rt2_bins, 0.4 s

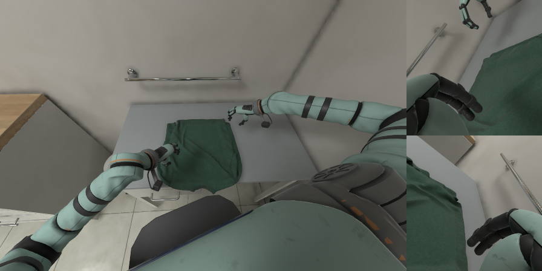R 427 -338 348, 13 11 -99, 75 64 17, 40, tips 13 13 104, 18 66 105, 3 65 105. L 352 -15 340, 13 -15 -98, -59 79 -20, 35, tips 13 -15 104, 18 -63 106, 3 -63 105. Base. Head -22 52. Camera 90 -30 828, 53 -23 -82, -37 -93 2

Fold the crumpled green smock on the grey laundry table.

0 149 119 130 121 136 141 129 128 128 128 128 128 128 128 128 128 116 73 130 137 135 102 145 128 128 128 128 128 128 128 128 128 128 128 128 128 128
